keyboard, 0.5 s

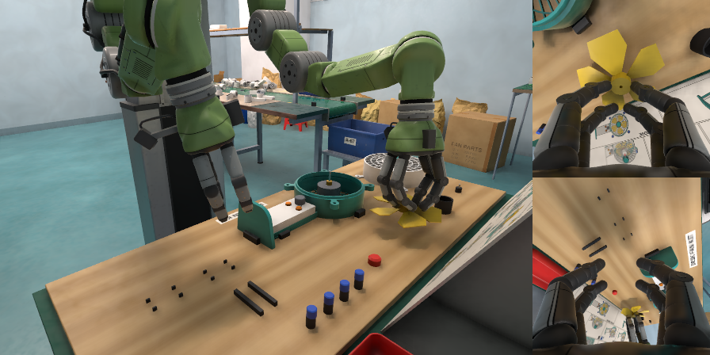R -55 209 446, 25 97 5, -21 0 98, 43, tips 18 -30 147, 18 29 146, -18 29 146, -18 -30 146. L 264 273 556, 2 98 -19, 99 1 17, 24, tips 18 19 146, 18 -21 146, -18 -11 144, -18 11 144. Base. Camera 351, -1 37 93, 100 2 0

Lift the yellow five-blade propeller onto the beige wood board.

L> d1 f33 s1 x1 thumb 0 7 2 index 0 -9 3 middle 0 -1 0 ring 0 2 0
